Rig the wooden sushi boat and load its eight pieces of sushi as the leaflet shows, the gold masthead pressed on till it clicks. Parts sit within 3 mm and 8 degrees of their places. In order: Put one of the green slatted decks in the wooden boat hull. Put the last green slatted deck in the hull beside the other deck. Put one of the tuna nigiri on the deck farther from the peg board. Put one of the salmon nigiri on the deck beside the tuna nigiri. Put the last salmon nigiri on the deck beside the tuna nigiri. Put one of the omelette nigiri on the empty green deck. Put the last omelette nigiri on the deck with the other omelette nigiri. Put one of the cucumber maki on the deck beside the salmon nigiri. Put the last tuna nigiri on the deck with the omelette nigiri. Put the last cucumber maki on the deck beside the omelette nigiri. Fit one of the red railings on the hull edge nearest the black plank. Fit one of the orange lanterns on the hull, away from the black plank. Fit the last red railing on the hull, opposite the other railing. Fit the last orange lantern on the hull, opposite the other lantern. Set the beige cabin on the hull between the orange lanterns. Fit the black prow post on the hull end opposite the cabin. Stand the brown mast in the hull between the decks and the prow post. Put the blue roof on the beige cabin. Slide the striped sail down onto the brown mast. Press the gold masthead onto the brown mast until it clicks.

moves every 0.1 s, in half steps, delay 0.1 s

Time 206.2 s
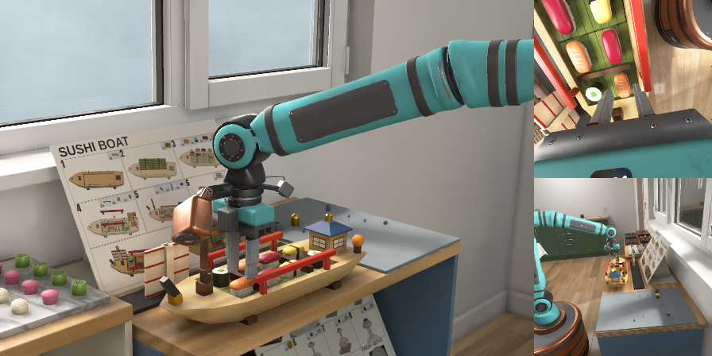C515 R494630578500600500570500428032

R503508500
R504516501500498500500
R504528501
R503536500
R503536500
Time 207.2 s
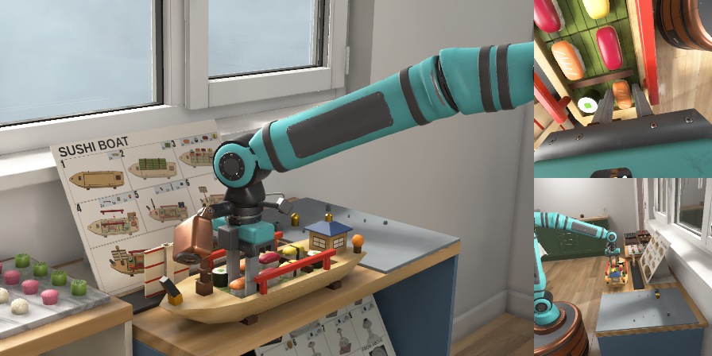C515 R495638578500600500570500429032

hold
R501498499500500500497
R501498499500500500496
hold
R503496500500500500497
R503496500
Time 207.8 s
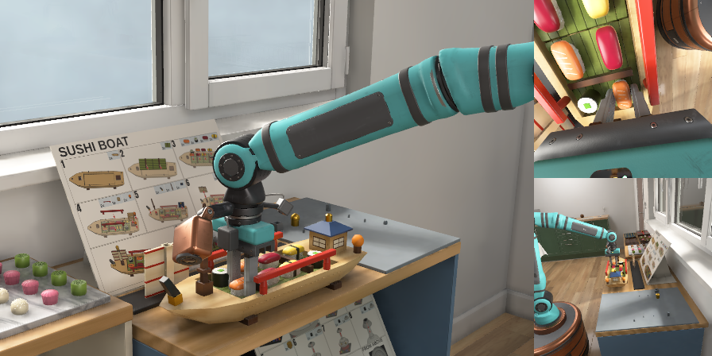C515 R494638578500600500570500429025

R503496500500500500497
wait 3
R501494499
R501492499
R499492499
R497494497501498501500
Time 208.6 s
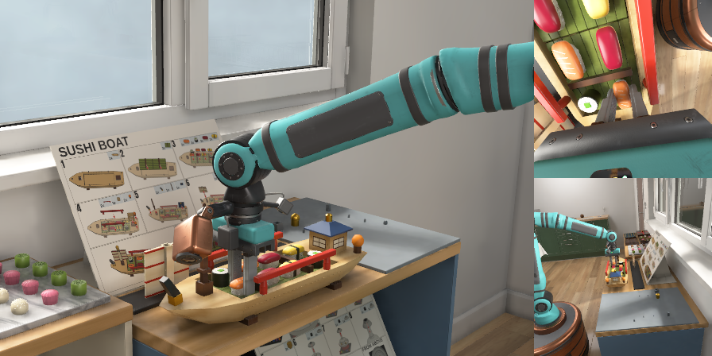C515 R494638578500600500570500429024

R497496497
R497500497
R500502497500498500500
R501504499
hold
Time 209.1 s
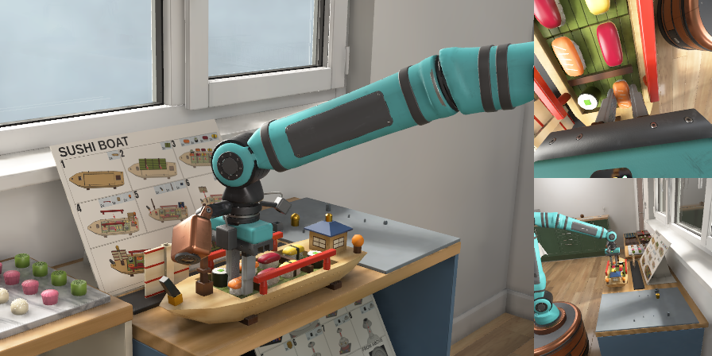C515 R494638577500600500571500430024

R503500500
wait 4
R504498501
hold
hold
hold
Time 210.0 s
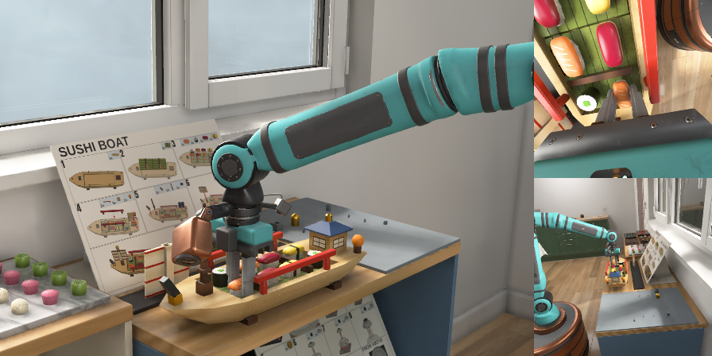C515 R494638578500600500572500430024

hold
R501498499500500500508
hold
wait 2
R503490500
R503478500
